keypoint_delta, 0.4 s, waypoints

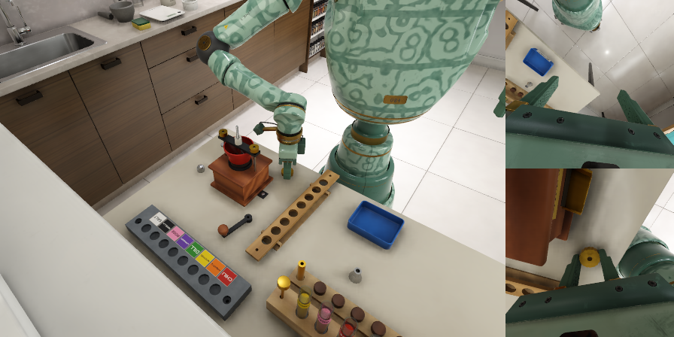R 77 641 651, 1 100 0, 12 0 99, 34. L 520 346 493, 1 100 0, 99 -1 -13, 110. Base. Camera 654, -3 70 72, 100 4 0

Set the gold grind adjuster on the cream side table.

R501503500496500485500501515 L499500499 B500500500
